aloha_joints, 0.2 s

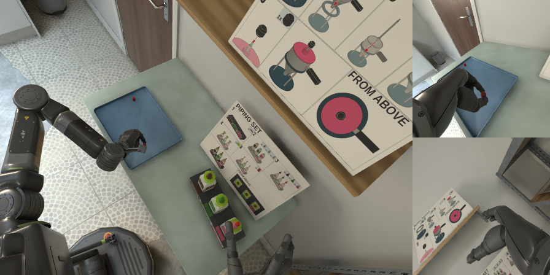R joints 69 -1 -2 121 11 -80 84, 531 -121 553, 63 77 11, 73 -63 26, 96, tips 15 -12 123, 21 106 124, 4 106 125, -13 107 122, -28 104 102. L joints 106 73 -108 136 42 -96 140, 428 353 117, 39 -8 -92, -35 -93 -7, 3, tips 15 -33 124, 16 -58 125, 7 -45 63, -10 -42 56, -22 -42 51. Torso joints 238. Base. Camera 359 -83 1067, 30 34 -89, 88 -45 13
[1.844, 1.283, -1.891, 2.381, 0.731, -1.676, 2.439, 0.03, 0.015, -0.033, 0.124, 0.016, -0.058, 0.125, 0.007, -0.045, 0.063, -0.010, -0.042, 0.056, -0.022, -0.042, 0.051, 1.206, -0.021, -0.039, 2.107, 0.197, -1.395, 1.471, 1.00, 0.015, -0.012, 0.123, 0.021, 0.106, 0.124, 0.004, 0.106, 0.125, -0.013, 0.107, 0.122, -0.028, 0.104, 0.102, 0.238, 0.000, 0.000, 0.000]

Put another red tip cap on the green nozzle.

[1.858, 1.109, -1.829, 2.316, 0.826, -1.687, 2.382, 0.00, 0.016, -0.042, 0.121, 0.017, -0.050, 0.122, 0.007, -0.045, 0.063, -0.011, -0.043, 0.056, -0.021, -0.042, 0.051, 1.206, -0.021, -0.039, 2.107, 0.198, -1.395, 1.471, 1.00, 0.015, -0.012, 0.123, 0.021, 0.106, 0.124, 0.004, 0.106, 0.125, -0.013, 0.107, 0.122, -0.028, 0.104, 0.102, 0.238, 0.000, 0.000, 0.000]
